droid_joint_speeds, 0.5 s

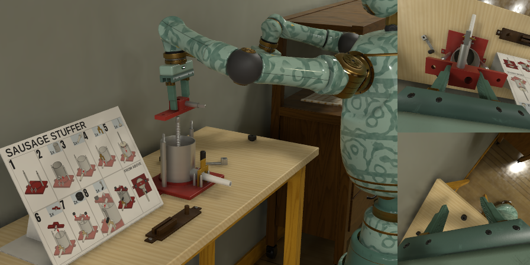R joints 93 11 -70 63 -144 109 38, 630 -51 195, 23 13 -96, -39 -90 -21, 71. L joints 127 73 -110 81 -130 134 153, 437 518 246, -10 -3 -99, -25 97 0, 54. Torso joints 329. Base. Camera -857 1685 727, 69 -66 -31, -69 -72 0

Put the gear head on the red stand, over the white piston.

[0.00, 0.00, 0.00, 0.00, 0.00, 0.00, 0.00, 0.35, -0.07, 0.04, 0.04, 0.06, 0.04, -0.10, 0.07, 0.60, 0.000, 0.000, 0.000, 0.000]
